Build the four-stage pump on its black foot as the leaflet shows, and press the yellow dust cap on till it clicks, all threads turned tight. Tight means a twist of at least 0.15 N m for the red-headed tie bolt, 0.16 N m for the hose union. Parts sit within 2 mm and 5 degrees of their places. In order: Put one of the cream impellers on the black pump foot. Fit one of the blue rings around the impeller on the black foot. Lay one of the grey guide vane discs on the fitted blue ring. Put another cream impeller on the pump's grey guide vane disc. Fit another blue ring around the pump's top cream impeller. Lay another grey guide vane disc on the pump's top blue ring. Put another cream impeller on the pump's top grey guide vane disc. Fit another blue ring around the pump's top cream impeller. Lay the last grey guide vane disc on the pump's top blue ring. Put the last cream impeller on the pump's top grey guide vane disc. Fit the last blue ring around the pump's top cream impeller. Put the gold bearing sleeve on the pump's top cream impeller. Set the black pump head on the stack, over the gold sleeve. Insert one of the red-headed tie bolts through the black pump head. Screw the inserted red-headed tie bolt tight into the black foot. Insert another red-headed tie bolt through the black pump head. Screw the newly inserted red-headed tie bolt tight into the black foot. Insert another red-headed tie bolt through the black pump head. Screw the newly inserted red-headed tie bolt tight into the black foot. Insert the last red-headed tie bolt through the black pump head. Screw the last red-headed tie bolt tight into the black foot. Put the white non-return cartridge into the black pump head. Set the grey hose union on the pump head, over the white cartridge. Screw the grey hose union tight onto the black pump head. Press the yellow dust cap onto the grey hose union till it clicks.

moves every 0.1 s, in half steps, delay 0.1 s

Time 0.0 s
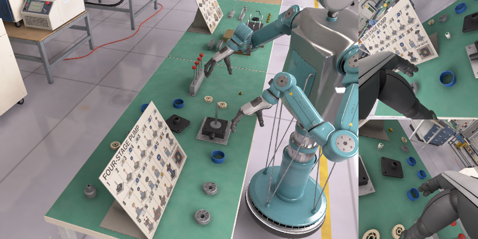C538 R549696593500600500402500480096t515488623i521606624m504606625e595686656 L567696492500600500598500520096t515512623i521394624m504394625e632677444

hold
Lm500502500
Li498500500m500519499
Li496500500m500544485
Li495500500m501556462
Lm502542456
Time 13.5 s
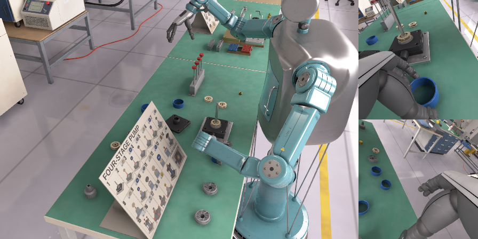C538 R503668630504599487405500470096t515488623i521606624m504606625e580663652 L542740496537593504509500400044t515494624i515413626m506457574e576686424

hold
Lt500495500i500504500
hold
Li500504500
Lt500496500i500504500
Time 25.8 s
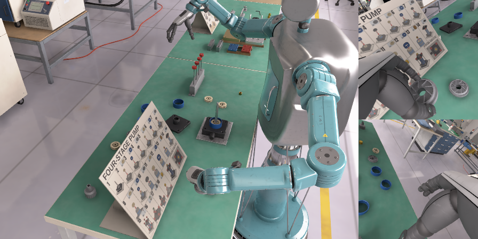C538 R503668630504599487405500470096t515488623i521606624m504606625e580663652 L520703432525593528575500434034t515488624i516421626m506455564e595649397

L489418591502512501500
L489446612501512498500
L488468622500510500500
L490486628502510501500
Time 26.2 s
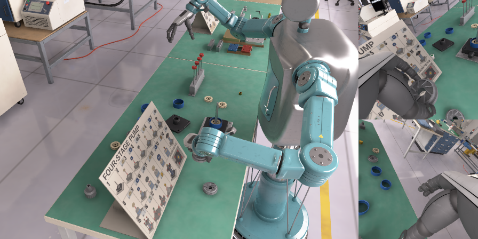C538 R503668630504599487405500470096t515488623i521606624m504606625e580663652 L518690455527593525569500428034t515488624i516421626m506455563e587655400

L494496630502510501500
L502500632502510501500
L512500630502510501500t502483498i500516497
L524500627500510500500
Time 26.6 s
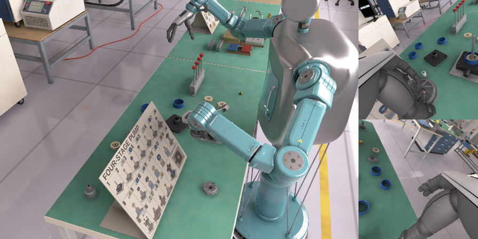C538 R503668630504599487405500470096t515488623i521606624m504606625e580663652 L519689483529593523563500423034t515488624i516421625m506455563e573665410

L532500625500510500500e446526551
L542500623502510501500
L548500620502510501500
L553498620502510501500
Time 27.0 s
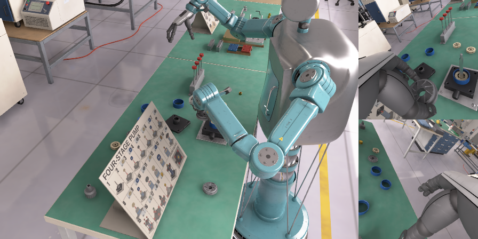C538 R503668630504599487405500470096t515488623i521606624m504606625e580663652 L527689509530593521557500418035t516488624i514422625m506455563e562671422

L554502618502510501500
L555512616502508501500
L554524609500508500500
L545528587500508500500
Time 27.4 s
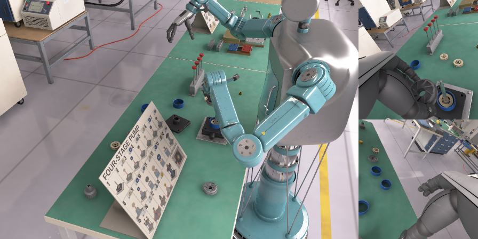C538 R503668630504599487405500470096t515488623i521606624m504606625e580663652 L539692534531593519552500414035t516488624i514422625m506455563e554677440

L532526560502506501500
L517516529
hold
L500500500
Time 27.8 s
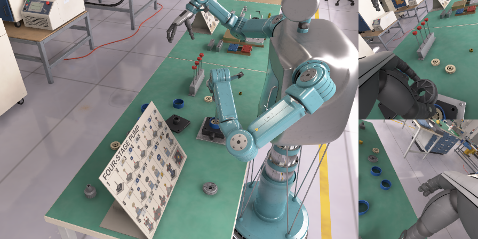C538 R503668630504599487405500470096t515488623i521606624m504606625e580663652 L544696542532593519549501413035t516488624i514422625m506455563e553680447

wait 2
L496502498
L495506497499500502500t500483498
L496518498
L500530500
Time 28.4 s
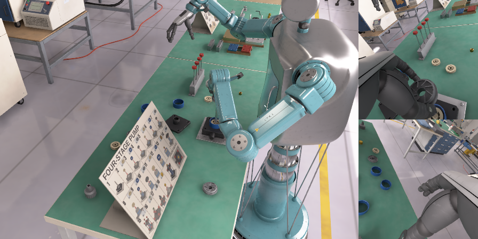C538 R503668630504599487405500470096t515488623i521606624m504606625e580663652 L543697542531593518549501413035t516488624i514422625m506455563e553681446

L500542500
L500554500
L500562500
L500566500
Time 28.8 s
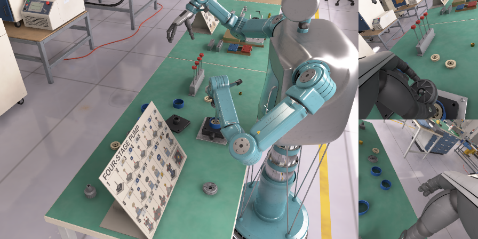C538 R503668630504599487405500470096t515488623i521606624m504606625e580663652 L543707542531593518549501413035t515488624i514422625m506455563e558685445

L501568498
L501566498
L500554500
L498538499
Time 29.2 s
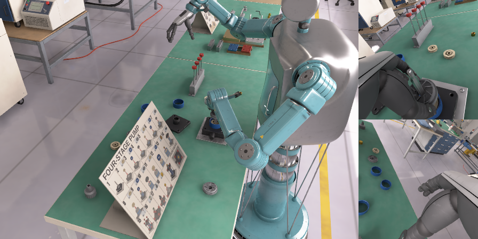C538 R503668630504599487405500470096t515488623i521606624m504606625e580663652 L543721542531593518549501413035t515488624i514422625m506455563e563689444

L500518500
L500506500t499483498i502516498
hold
hold
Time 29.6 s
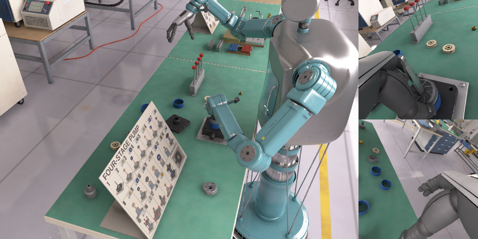C538 R503668630504599487405500470096t515488623i521606624m504606625e580663652 L543725542531593518549501413035t515488624i514421625m506455563e564690444

L502502501
L502506501
L500510500
L500510500
